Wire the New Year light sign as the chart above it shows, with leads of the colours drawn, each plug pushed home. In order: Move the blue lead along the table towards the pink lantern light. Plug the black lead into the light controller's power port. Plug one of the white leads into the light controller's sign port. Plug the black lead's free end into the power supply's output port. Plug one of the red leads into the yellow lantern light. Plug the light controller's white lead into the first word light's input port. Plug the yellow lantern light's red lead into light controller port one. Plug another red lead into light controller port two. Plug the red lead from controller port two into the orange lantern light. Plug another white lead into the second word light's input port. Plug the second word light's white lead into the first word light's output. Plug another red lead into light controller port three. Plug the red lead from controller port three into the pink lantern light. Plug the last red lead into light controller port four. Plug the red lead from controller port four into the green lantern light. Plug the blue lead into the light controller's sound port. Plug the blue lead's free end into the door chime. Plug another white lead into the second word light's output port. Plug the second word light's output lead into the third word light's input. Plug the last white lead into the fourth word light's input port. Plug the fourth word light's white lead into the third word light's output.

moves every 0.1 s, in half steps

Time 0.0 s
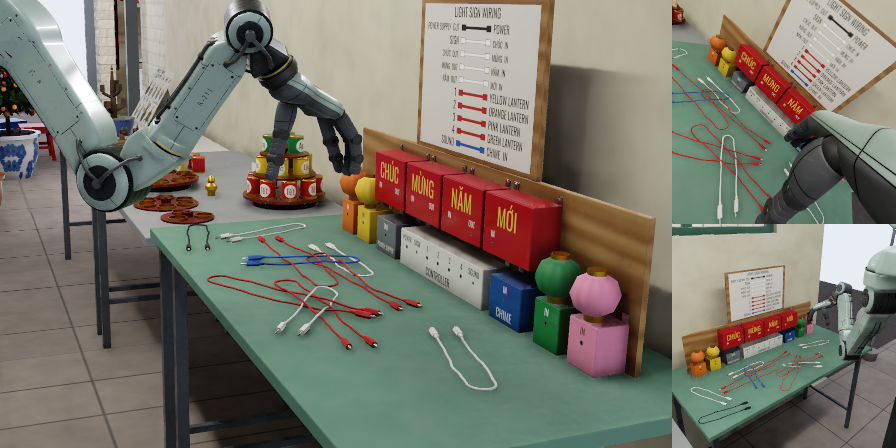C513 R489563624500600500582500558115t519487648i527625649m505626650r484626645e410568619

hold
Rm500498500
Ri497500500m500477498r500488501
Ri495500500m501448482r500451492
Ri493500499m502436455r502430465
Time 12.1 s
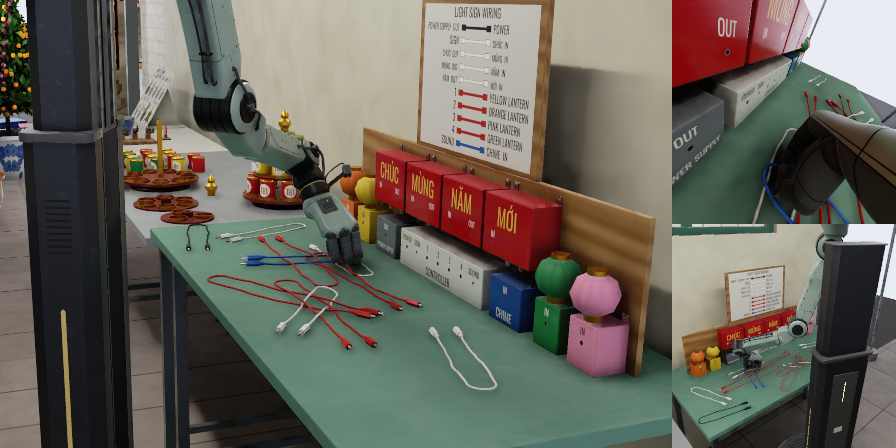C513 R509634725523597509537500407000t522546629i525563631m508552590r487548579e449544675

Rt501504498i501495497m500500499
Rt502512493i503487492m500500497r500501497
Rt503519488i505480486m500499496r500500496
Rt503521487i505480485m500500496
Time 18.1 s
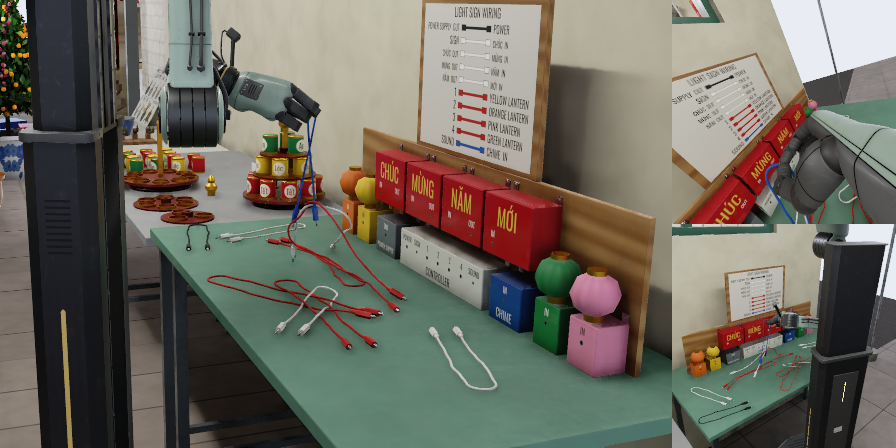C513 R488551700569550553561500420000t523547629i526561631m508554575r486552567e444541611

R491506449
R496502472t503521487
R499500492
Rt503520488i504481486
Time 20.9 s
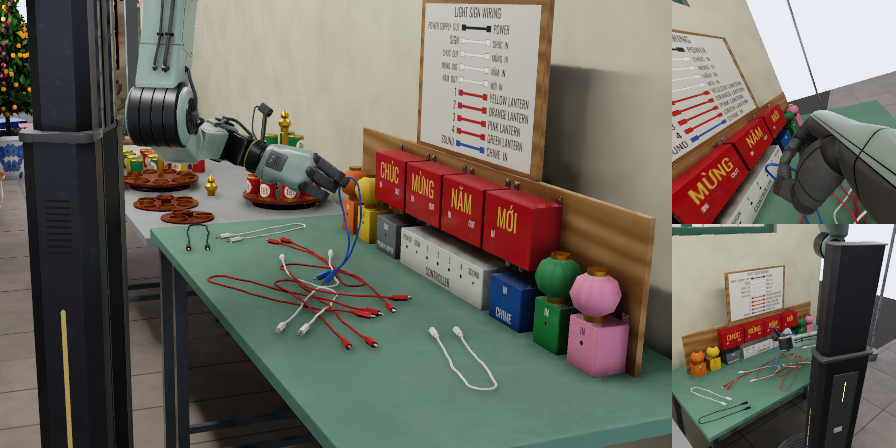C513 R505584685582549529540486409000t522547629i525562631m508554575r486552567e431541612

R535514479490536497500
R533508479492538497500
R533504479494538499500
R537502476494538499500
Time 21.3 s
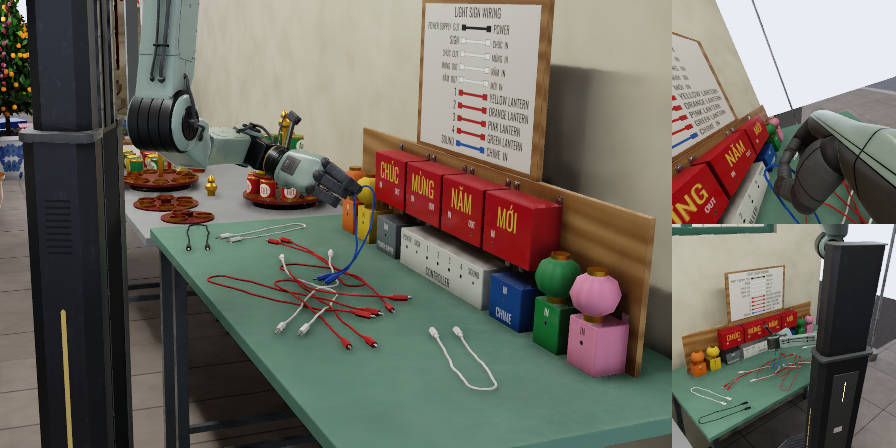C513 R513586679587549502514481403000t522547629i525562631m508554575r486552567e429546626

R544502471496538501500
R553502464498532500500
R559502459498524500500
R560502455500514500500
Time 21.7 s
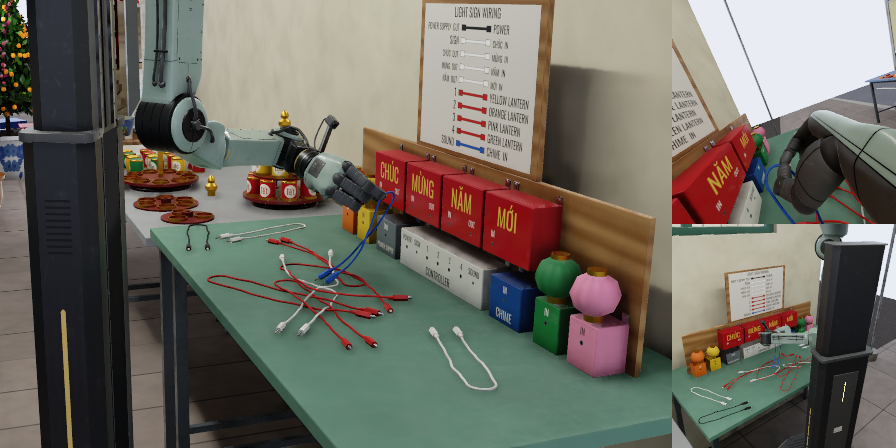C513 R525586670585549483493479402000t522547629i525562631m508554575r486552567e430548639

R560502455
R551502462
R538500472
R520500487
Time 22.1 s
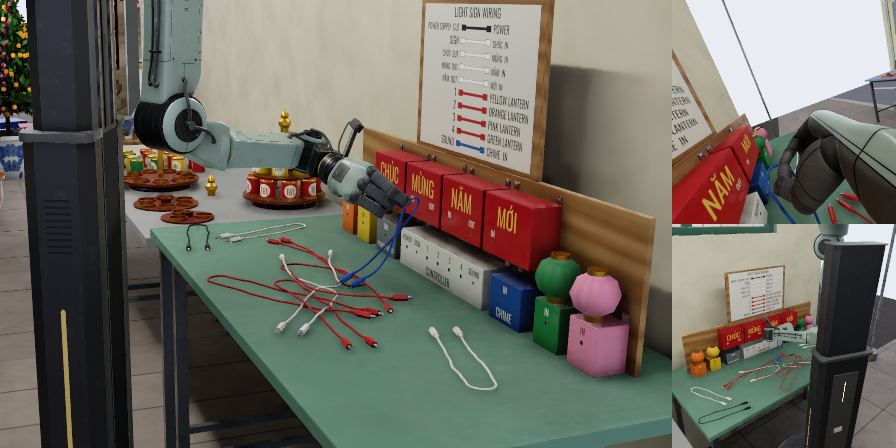C513 R535587662585549483492480402000t522547629i525562631m508554575r486552567e430548641

R508500497
Rt503520487i504481485
Rt503516491i504484489m500500499
Rt502512493i503488492r500500499
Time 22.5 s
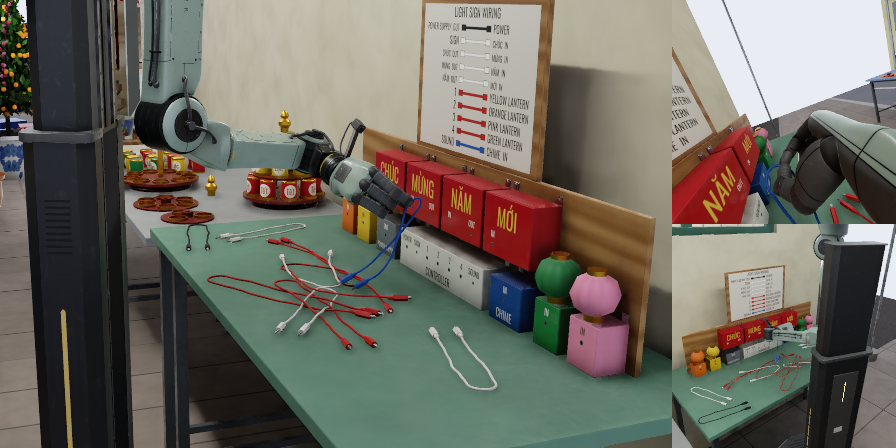C513 R536587662585549483492479402000t522547629i525562631m508554575r486552567e430548642

Rt501511494i502489493
Rt502511494
Rm500500501r500500501
hold
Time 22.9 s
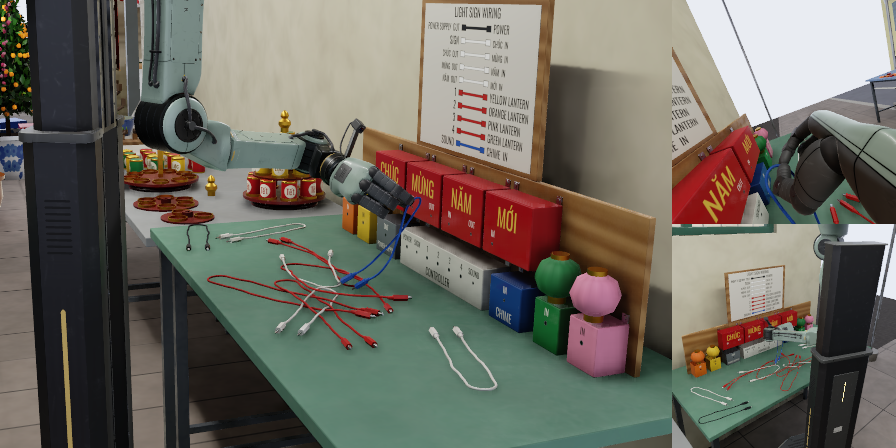C513 R536587662585549483492479402000t523546629i527562632m508554575r486552567e430548642

R500496498
R499486494499502508500
R498472488501504518500
R499458480502506526500
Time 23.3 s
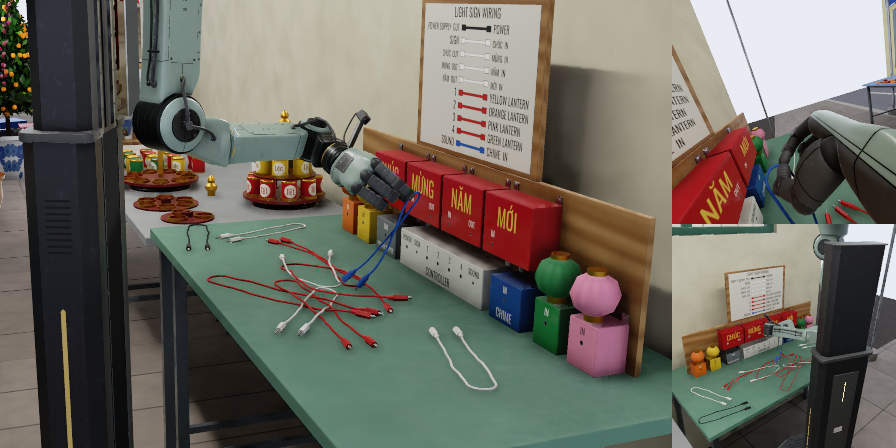C513 R535583660580557481492479403000t523546629i527562632m508554575r486552567e429548641

R498448472503506532500t501513493i501488492
R495446468503504536500
R495448464503504536500
R492450459503502536500t502515492i503486490
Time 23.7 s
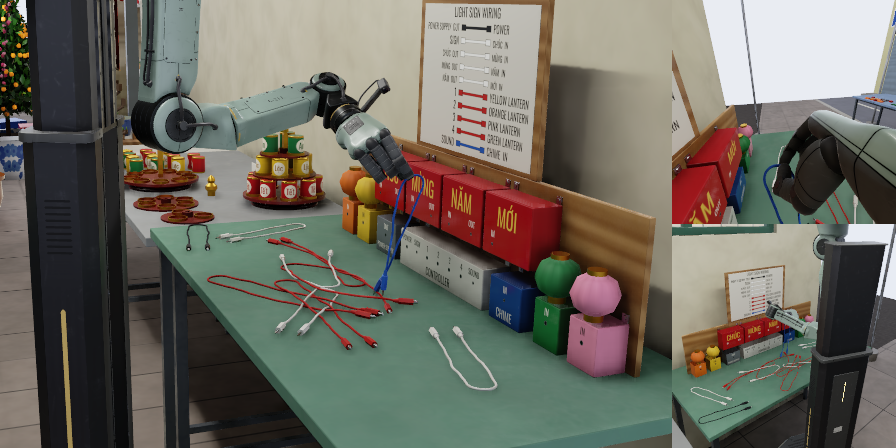C513 R533572653561577481495480402000t522546629i525562632m508554575r486552567e428548642

R489454455501500536500t502517490i503484488
R485462450501498536500t503519489i504482487
R482468446501494536500t503520487i504481485
R478476445503492536500t504522486i505479484
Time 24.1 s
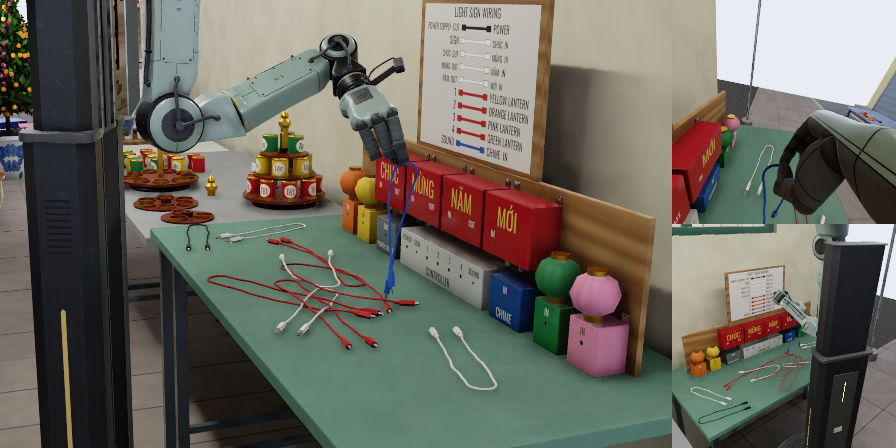C513 R529565642538591485504482402000t522547629i525562631m508554575r486552567e428548645

R475482441503490536500
R473488437501488534500
R470492432503488534500
R465496424504492530500
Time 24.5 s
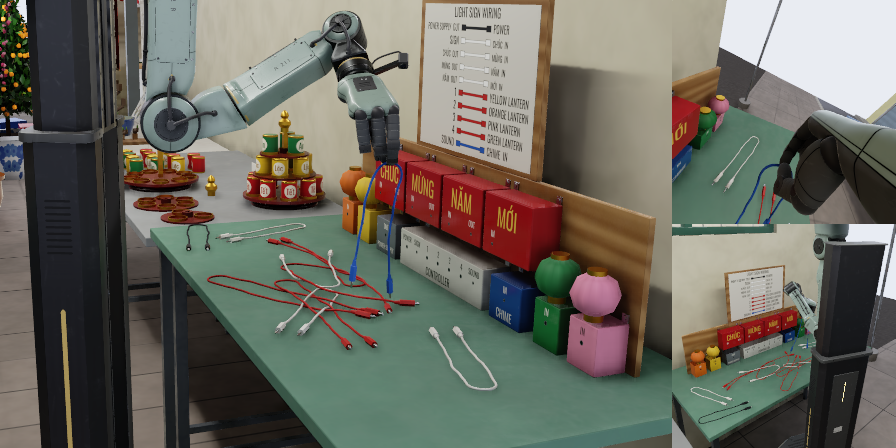C513 R521563627514599491517489402000t522547629i525562631m508554575r486552567e428548647

R462498421506496525500
R460500421507502519500
R460502419508508513500
R460502417505512507500
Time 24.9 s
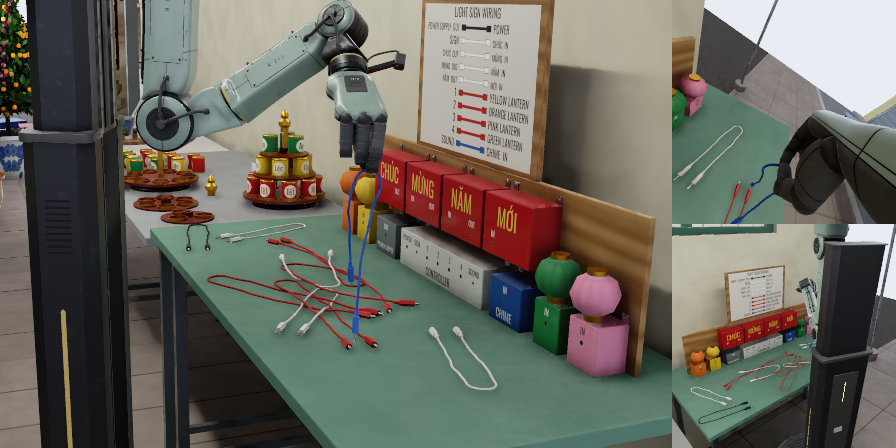C513 R512563610501600499515499401000t522547629i525562631m508554575r486552567e428548650

R457502415502516502500
R457504411502520500500
R458508409500520498500
R466514408497518492500
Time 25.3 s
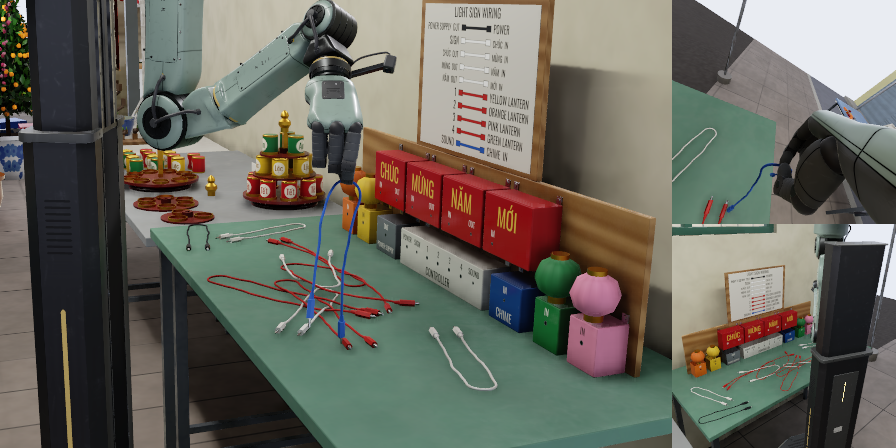C513 R503564590502600501502501400000t522547629i525561631m508554575r486552567e428548652

R478524406496518488500
R490536406496520484500
R503548411495522482500
R516556417495520482500
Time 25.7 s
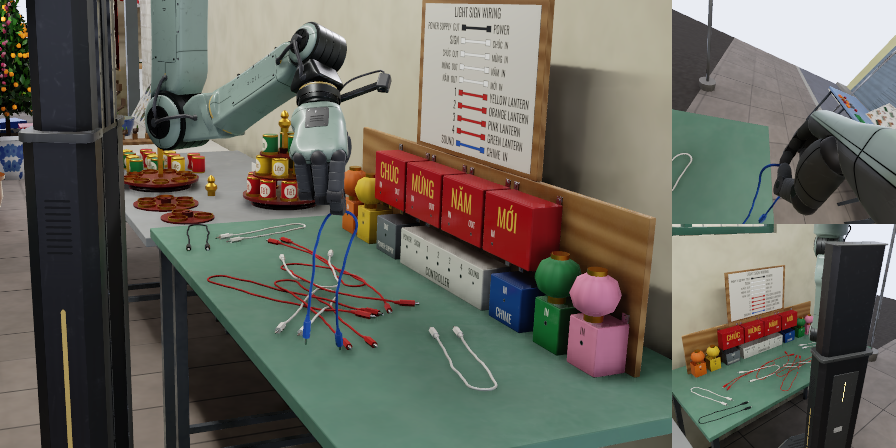C513 R502573570514599500488501401000t522547629i525561631m508554575r486552567e432548653

R529562423494516485500
R538566430494510489500
R541570433495506495500
R543570435
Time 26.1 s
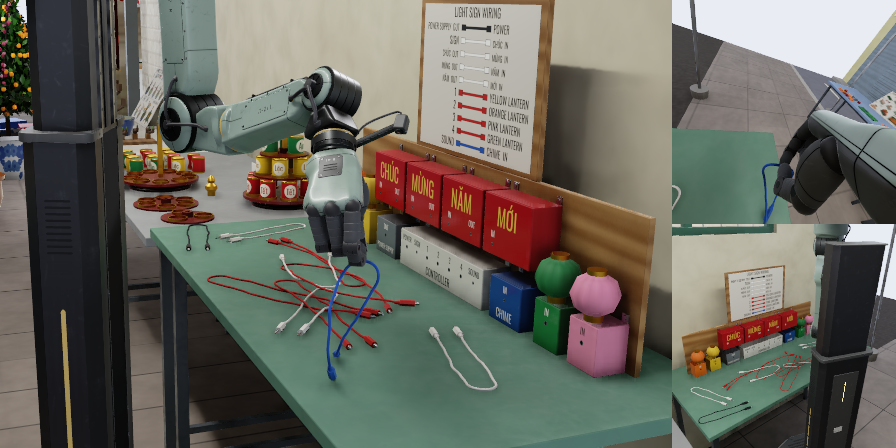C513 R510587554520598497482501402000t522547629i525561631m508554575r486552567e438548647

R543572437498502498500
R544574439
R544574441
R544574443
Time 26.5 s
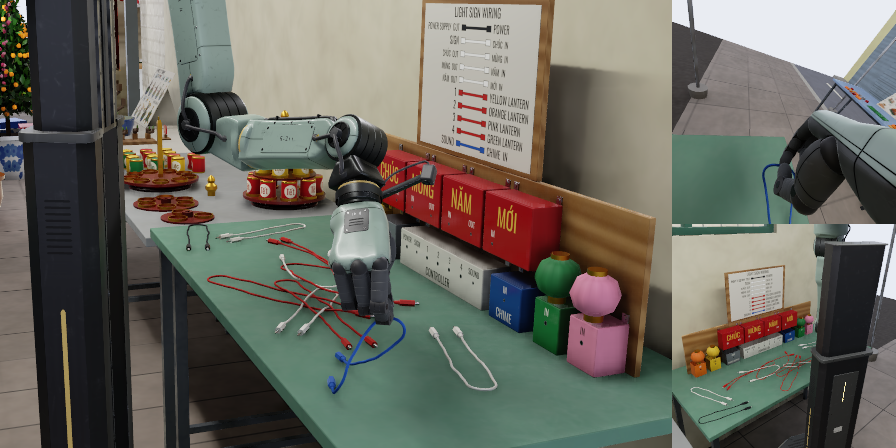C513 R519603541520598497481501402000t522547629i525561631m508554575r486552567e448547637

R543574447
R539572452
R534564459
R531558463
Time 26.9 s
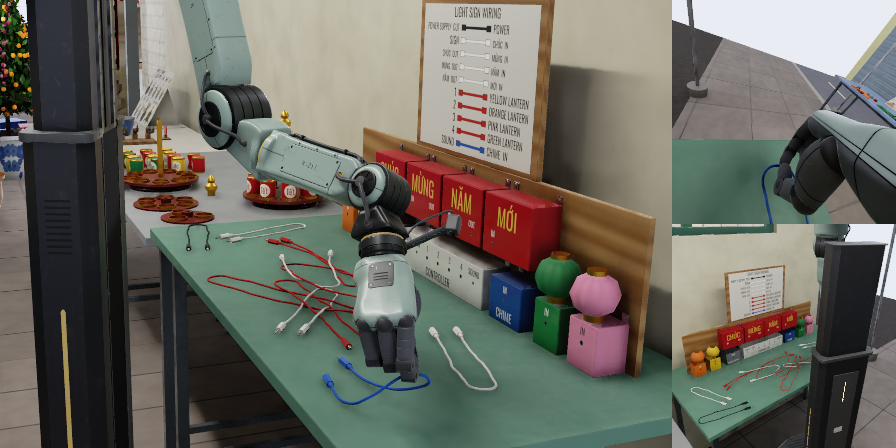C513 R527618530520598497481501402000t522547629i525561631m508554575r486552567e459543625

R529554465
R528548472
R525546474
R521542479
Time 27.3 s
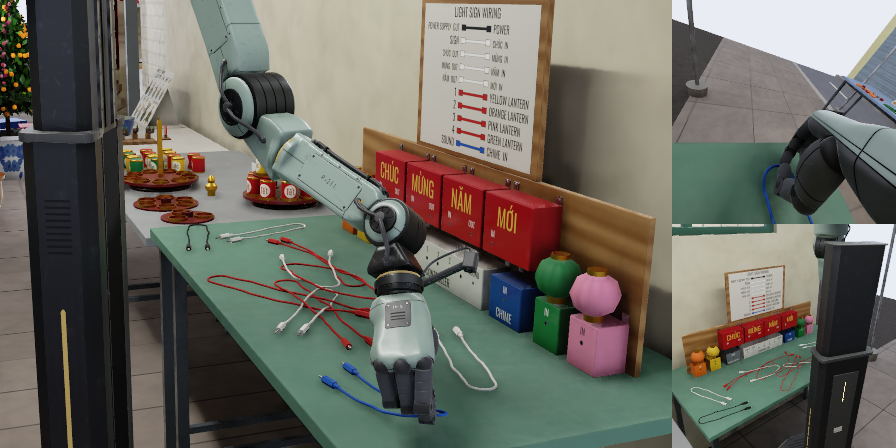C513 R532629523520598496481500402000t522547629i525561631m508554575r486552567e468537614

R518536483
R511526490
R506512497
Rt504521487i505481485
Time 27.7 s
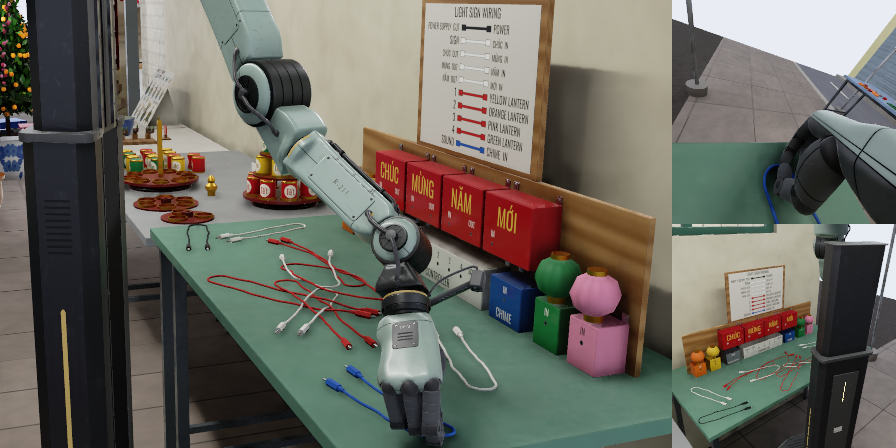C513 R534633521520598496481500402000t522547629i525561631m508554575r486552567e475531607

R500498502t503517490i504484489m500500499r500500499
Rt502513493i503488492
Rt502511494i502489493
hold
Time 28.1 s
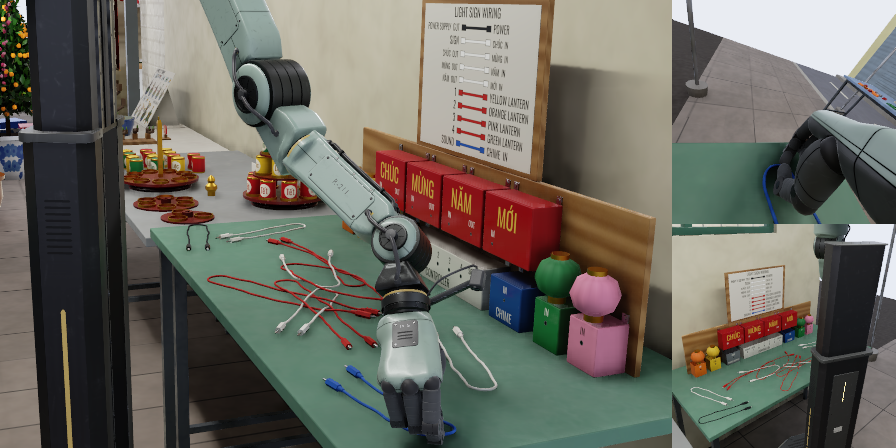C513 R534633521520598496481500402000t522546630i526562632m508554574r486552566e475531607

Rt502510494i502491493m500500502r500499501
Rt500502497i499500497m500499506r500498506
Rt500494499i497510499m500499508r500498507
Rt500490500i497514500m500497510r500496509
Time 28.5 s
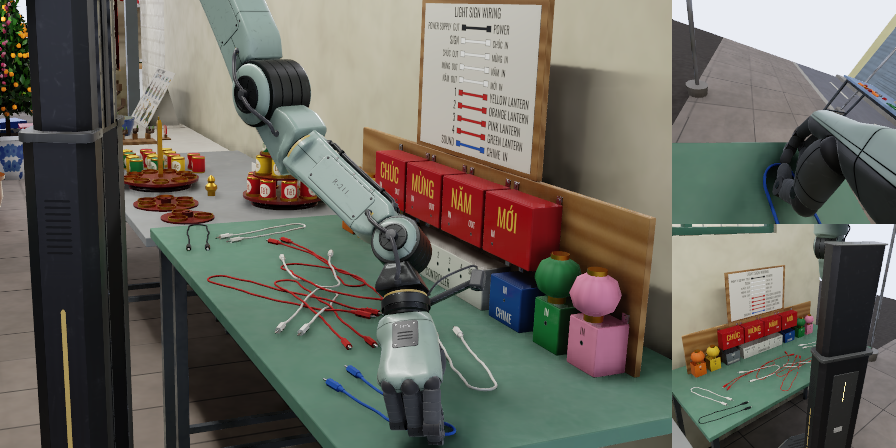C513 R534633521520598496481500402000t523544628i525567630m508553581r487550572e475531607

Rt500490500i497513500m500499509r500498508
Rt500495500i499506500m500500507r500499506
hold
hold
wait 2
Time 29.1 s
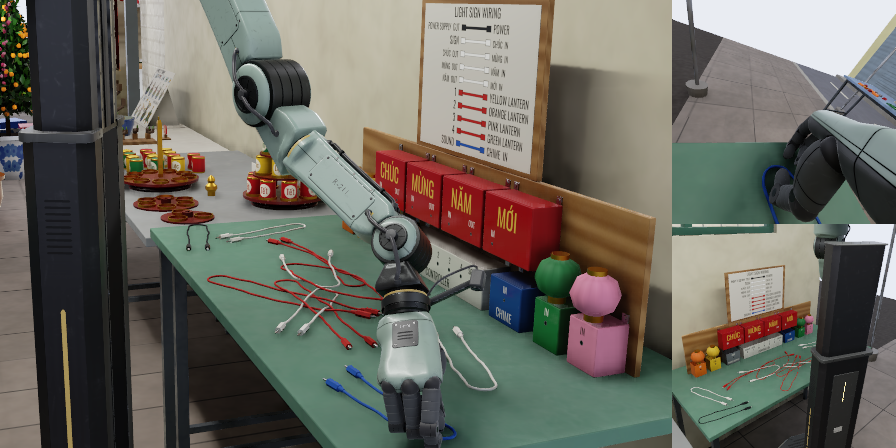C513 R534633521520598496481500402009t523536628i524577630m508552590r487548580e475531607

R498480502
R499460506
R495456519
R487460534500496498500
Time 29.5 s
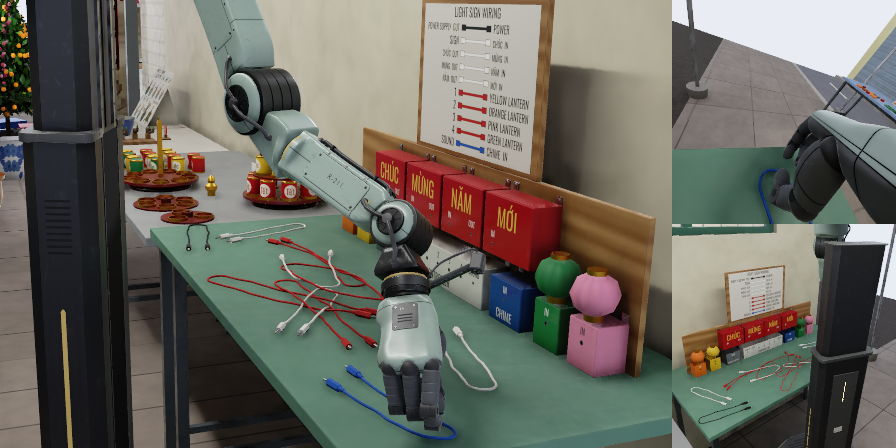C513 R534626523520598496481500402009t523536628i524577630m508552590r487548580e470536613

R482464543498494498500
R480474555498488498500
R474490574498474498500
R467500590497462496500
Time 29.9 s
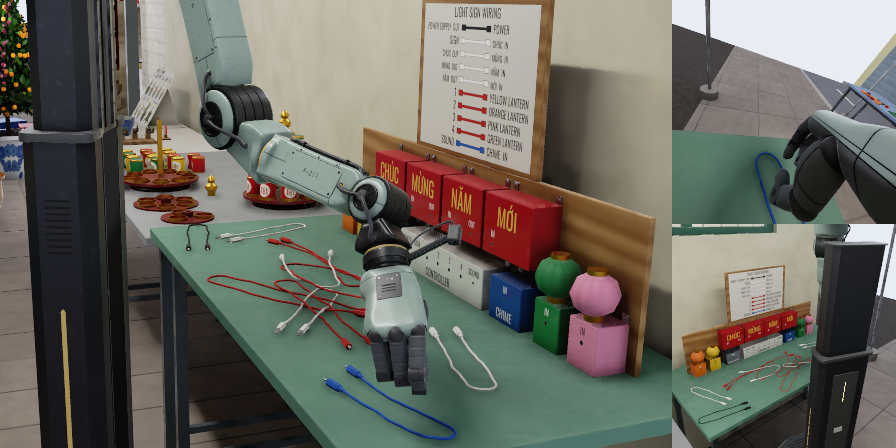C513 R529621535522598496492498400009t523536628i524577630m508552590r487548580e457544628

R464502596499454496500
R463502594499452496500
R468502584499454496500
R472502573499456496500
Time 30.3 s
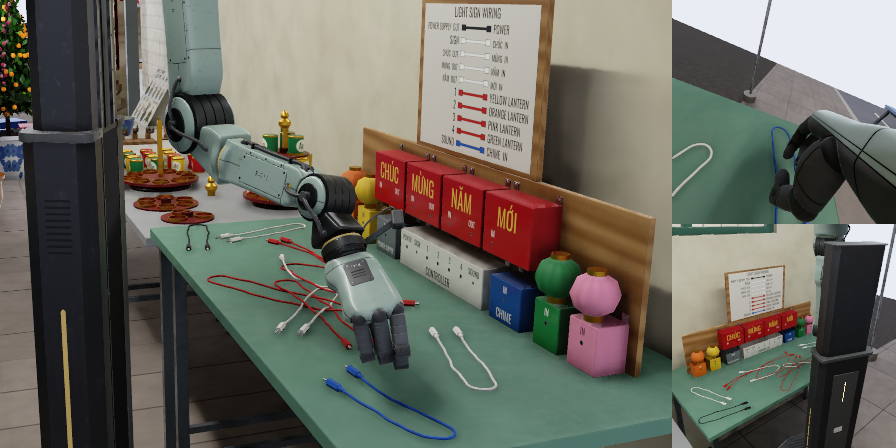C513 R521621556524597503526497404009t523536628i524577630m508552590r487548580e440548645

R477502566499458496500
R477504564501458496500
R477502562501460496500
R478502560501460496500
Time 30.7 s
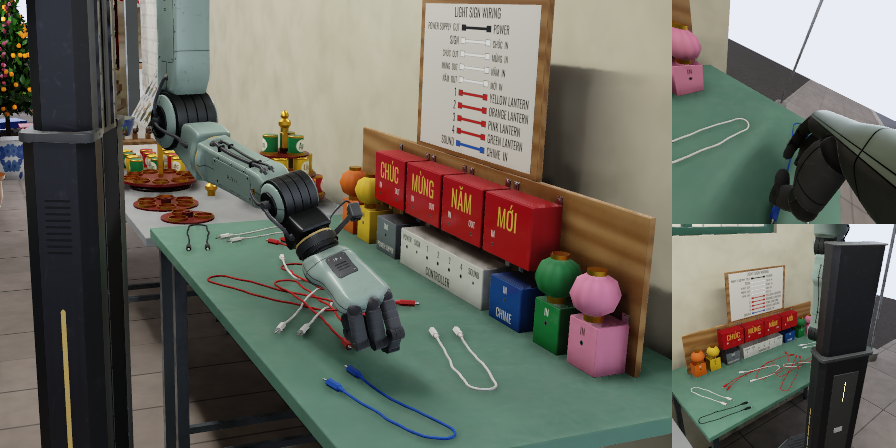C513 R516621570524597510554495416009t523536628i524577630m508552590r487548580e433548654

R480502559501458496500
R480502559501454496500
R479502564501452496500
R478500570501448496500
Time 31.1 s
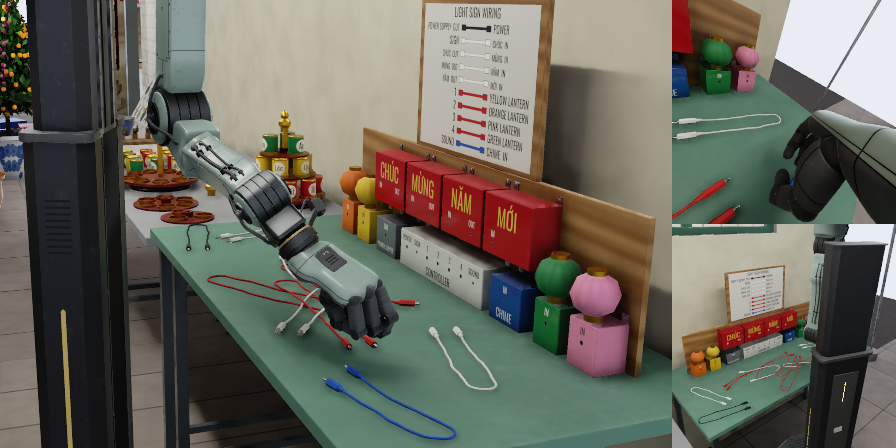C513 R512621584522596518579493439009t523536628i524577630m508552590r487548580e430548660

R475502578503440495500
R472502583505434495500
R472502585506432497500
R474502585506430497500
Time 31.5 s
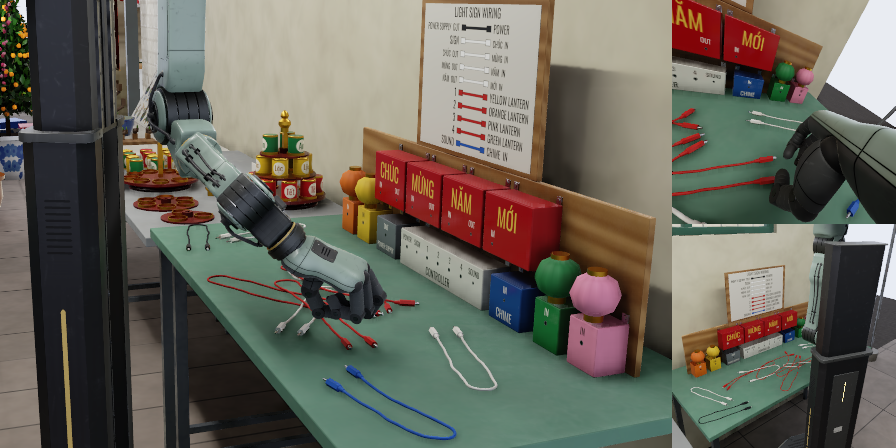C513 R506621602514595527598491482009t523536628i524577630m508552590r487548580e430548661

R474502583506430497500
R472502583506430499500
R472502585506430499500
R472500585506428499500
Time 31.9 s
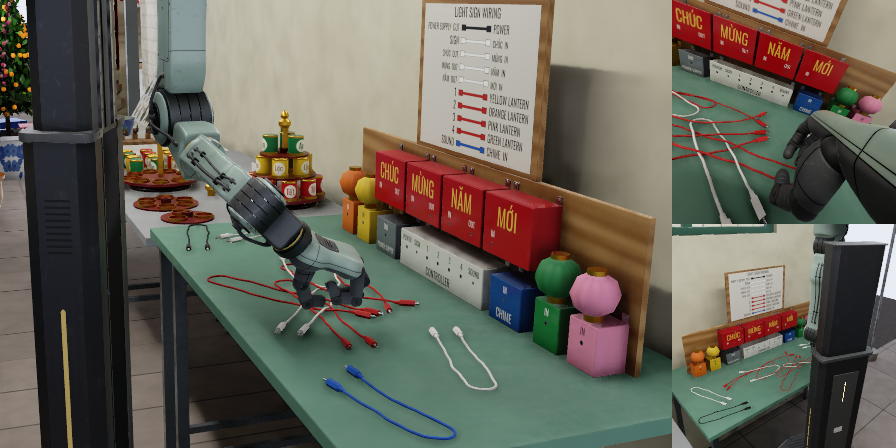C513 R499621621499595533594489533009t523536628i524577630m508552590r487548580e431548658

R470500583506428501500
R470502583506430501500
R468502586506430501500
R468500584506432501500
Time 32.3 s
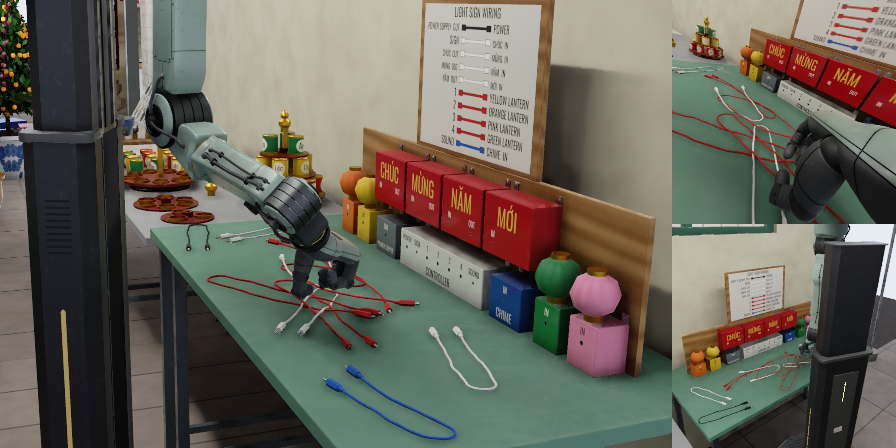C513 R492621639482594530564488576009t523536628i524577630m508552590r487548580e430548656

R469500579504438501500
R471502575504442499500
R470502569504444499500
R469500567504448501500
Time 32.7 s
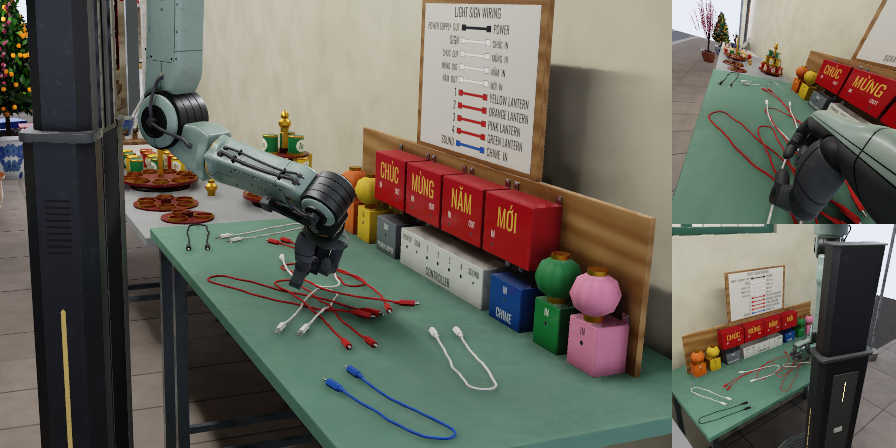C513 R485622655470594520523487596009t523536628i524577630m508552590r487548580e428548654

R471500565504452501500
R470500561504454499500
R472502559502456500500
R472502561502456500500
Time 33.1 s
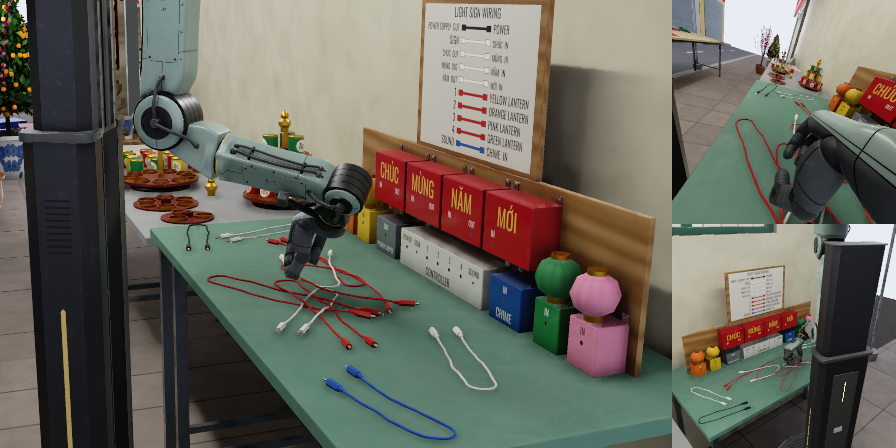C513 R478622668465593508488487598009t523536628i524577630m508552590r487548580e427548651

R472500559504458499500
R470500559504460499500
R470500559504460499500
R470502559504460499500
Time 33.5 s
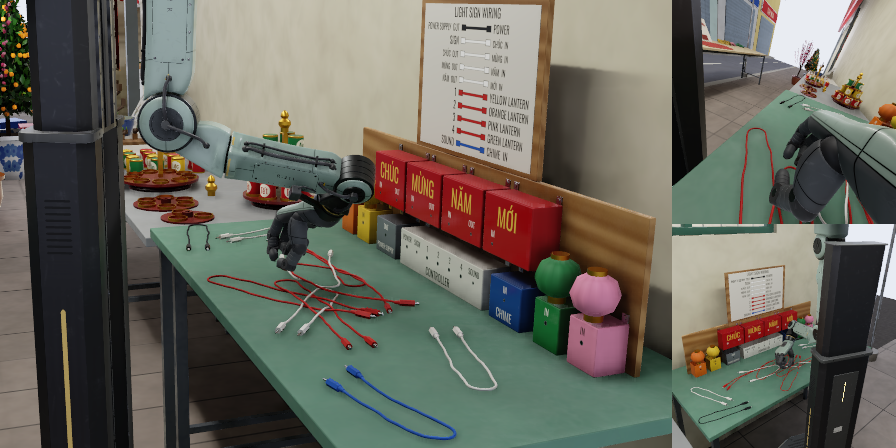C513 R472622680465594497457486589009t523536628i524577630m508552590r487548580e428548648

R470502559504462499500
R468500559502462500500
R466500560504462499500
R467500561504462499500
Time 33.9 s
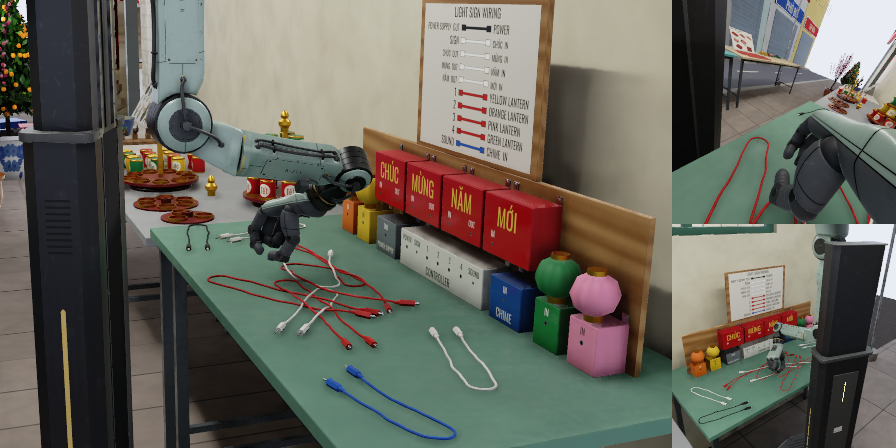C513 R465622693469594488432487572009t523536628i524577630m508552590r487548580e433548647

R467500563504462497500
R465500566504462497500
R461500568506462499500
R460500571506460499500
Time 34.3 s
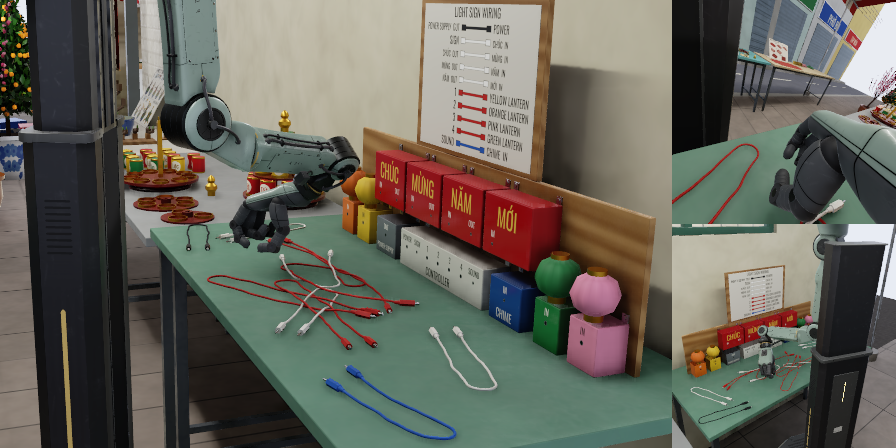C513 R458622707476595481413487548009t523536628i524577630m508552590r487548580e440548652

R456502573506460499500
R453500578506460499500
R449500582506460499500
R445500591508460499500
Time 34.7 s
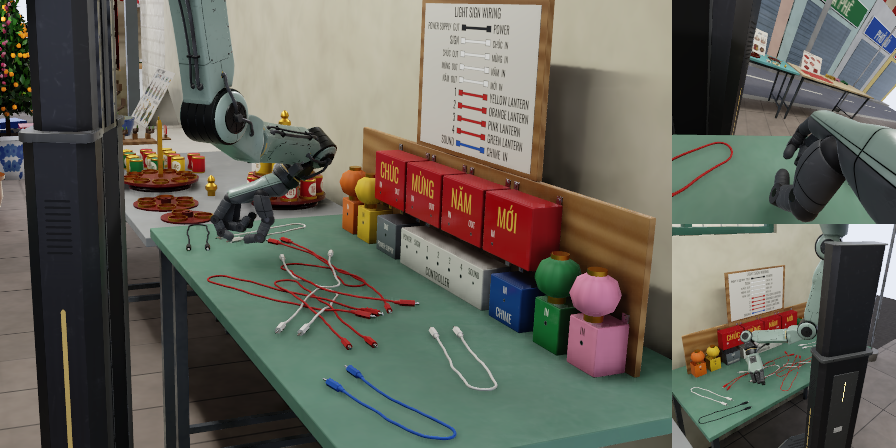C513 R448622723484596478402488518009t523536628i524577630m508552590r487548580e446547665

R441500594508462499500
R437502594510466497500
R439504592512472498500
R442504587510478499500
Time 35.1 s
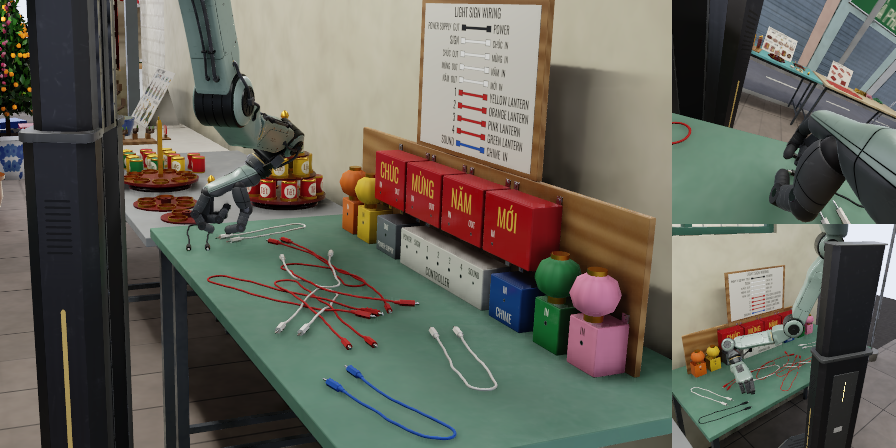C513 R435623744492598480401490491009t523536628i524577630m508552590r487548580e447541685

R453502578506484499500
R467502563
R480502541
R492500517504500501500
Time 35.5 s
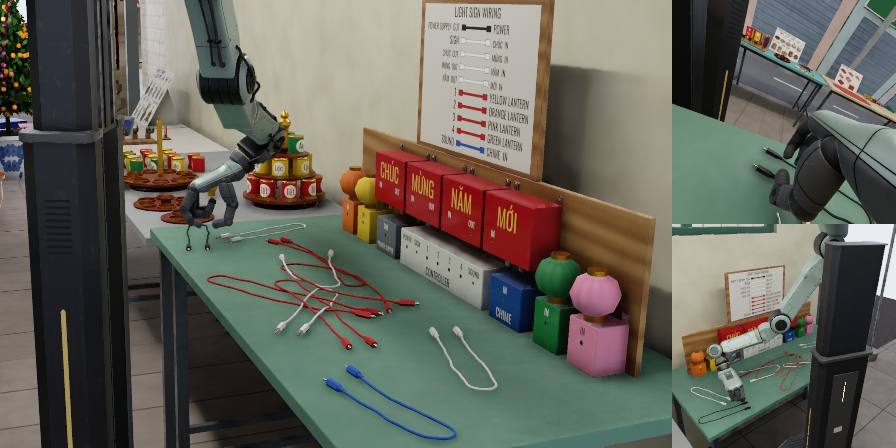C513 R427624757494598481402491484009t523536628i524577630m508552590r487548580e446533702

hold
hold
hold
hold
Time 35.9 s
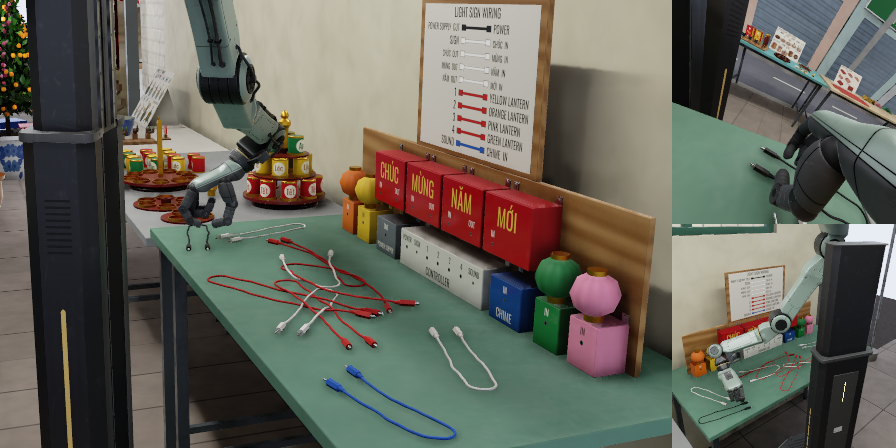C513 R427623758494598483402491483009t523536628i524577630m508552590r487548580e446534701

hold
hold
hold
R502514488
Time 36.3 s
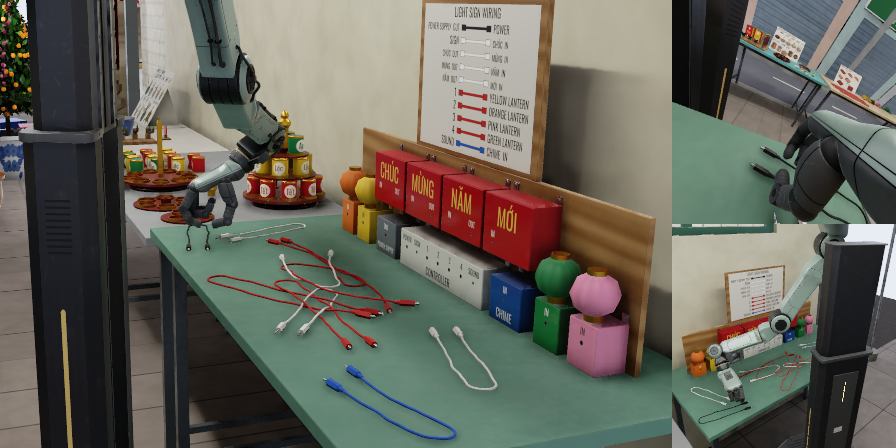C513 R427623758494598483402491484009t523536628i524577630m508552590r487548580e446534701

R505528479500502500500
R507536477
R506536483
R503530490
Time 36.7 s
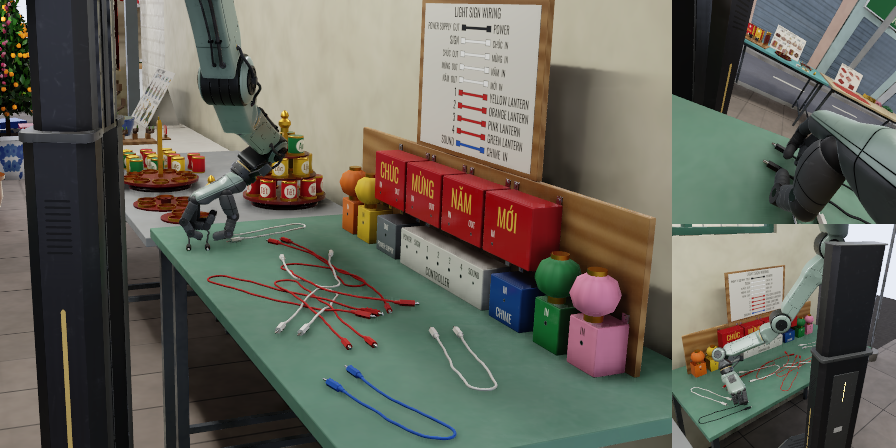C513 R428631753494598483402491485009t523536628i524577630m508552590r487548580e447534701

R501522496
R500512500
hold
hold
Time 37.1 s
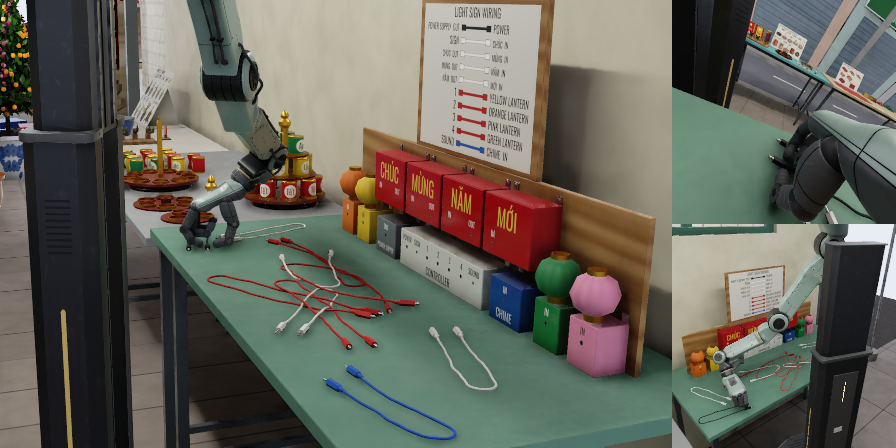C513 R428634753494598483402491484009t523536628i524576630m508552590r487548580e447532703

Rt500502500i500499500
R500502500t499505500i500495500
hold
Rt500503500i501495500
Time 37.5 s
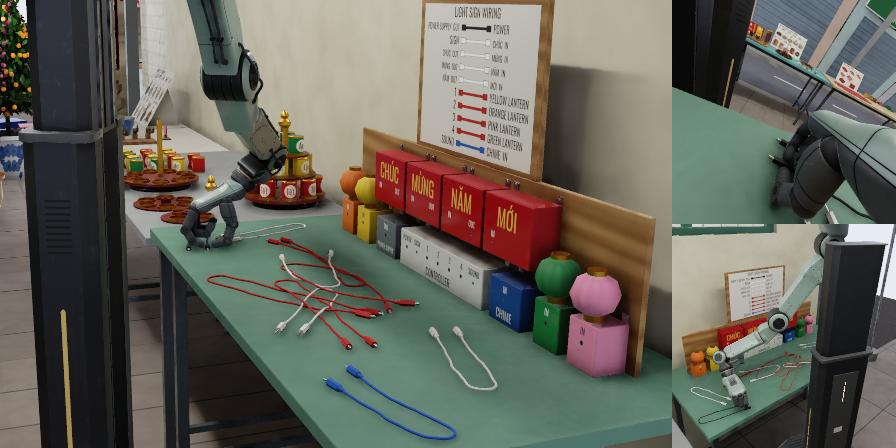C513 R428634753494598483402491484003t522540628i524573630m508552590r487548580e448532703

Ri500495500
Rt500501500i500495500
R500500498t500502500i500495500
Rt500503500i501495500
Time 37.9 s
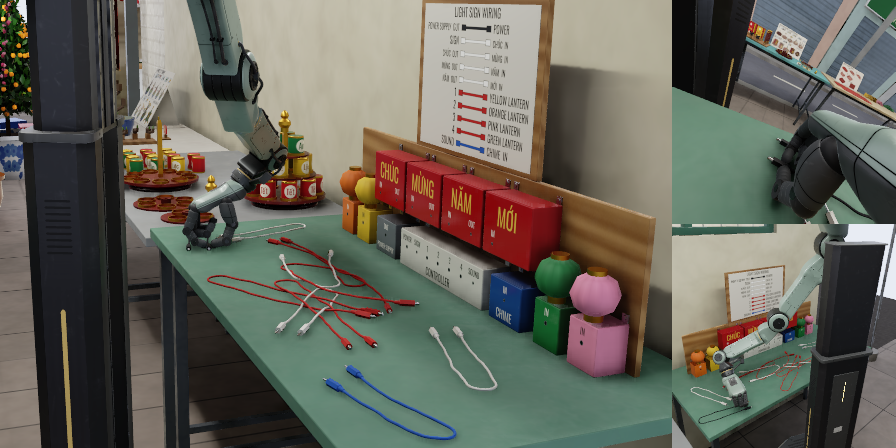C513 R428634753494598483402491484000t522542629i525567631m508552590r487548580e447532703

Rt501502499i501497499m500500499
Rt501503498i501497498m500500498r500501498
Rt500505498i500496498m500500497
Ri500496498r500500497
